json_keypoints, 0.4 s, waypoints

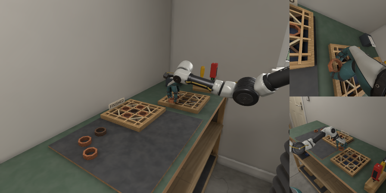R 545 -563 70, -5 4 -100, 59 -80 -6, 49, tips 16 16 125, 21 80 126, 3 79 126, -10 40 66, -21 39 59. Base. Camera 427 420 469, 27 -89 -36, -96 -28 -2
{"arm": {"points": [551.1, -567.5, 189.9, 524.9, -535.1, 72.1, 565.8, -590.5, 68.0], "thumb": [16.5, 15.7, 125.2], "index": [20.9, 79.9, 125.5], "middle": [3.0, 79.3, 126.0], "ring": [-9.9, 40.0, 66.1], "little": [-21.2, 39.3, 59.2]}, "base": [0.0, 0.0, 0.000]}

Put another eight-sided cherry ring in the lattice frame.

{"arm": {"points": [527.8, -608.8, 190.2, 506.1, -576.1, 73.6, 535.7, -621.4, 68.1], "thumb": [17.3, 26.0, 124.3], "index": [20.8, 75.5, 125.3], "middle": [3.2, 75.3, 125.3], "ring": [-9.9, 40.0, 65.8], "little": [-21.3, 39.8, 58.8]}, "base": [-0.1, -0.1, 0.000]}
